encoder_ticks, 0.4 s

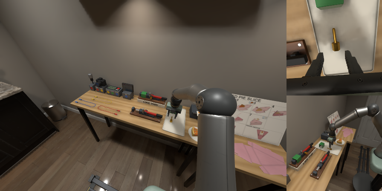R joints -10 38 6 90 -5 52 22, 594 144 76, 0 0 -100, -7 -100 0, 46. Torso joints 502. Camera 14 181 687, 75 28 -60, 35 -94 0
1933,2481,2122,3068,1989,2645,2300,46,502

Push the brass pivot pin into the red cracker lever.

1941,2493,2124,3079,1984,2622,2276,46,502
